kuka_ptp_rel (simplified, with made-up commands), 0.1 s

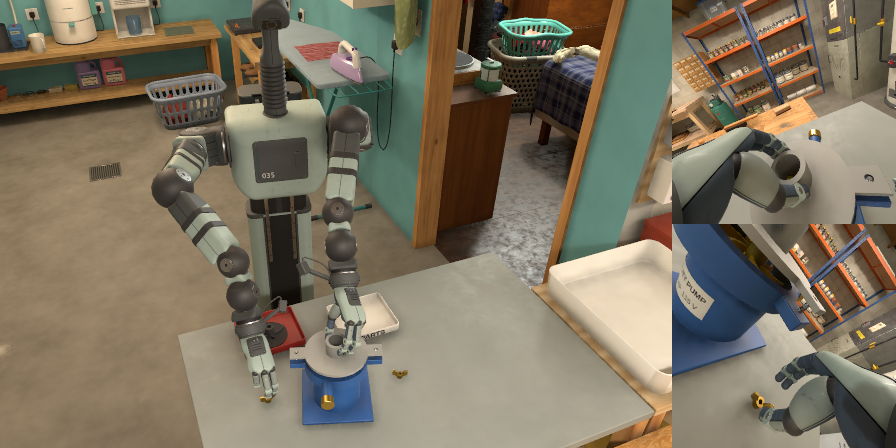R joints 104 14 47 70 30 7 -36, 672 -107 50, 7 1 -100, 99 16 7, 34, tips 13 16 104, 20 63 105, 5 63 105, -8 34 55. L joints 126 -12 12 74 11 -5 43, 693 41 166, 23 -38 -90, -91 -42 -5, 36, tips 13 -15 105, 20 -63 105, 5 -64 105, -8 -36 46. Torso joints 739. Base. Camera 1525 -114 1043, -81 15 -57, 19 98 -1

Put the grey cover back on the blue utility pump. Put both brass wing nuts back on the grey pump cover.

R: GRIP(34.1)
L: PTP_REL {A1 -0.41, A2 -0.01, A3 -0.06, A4 0.08, A5 0.00, A6 0.48, A7 0.02}
L: GRIP(20.1)
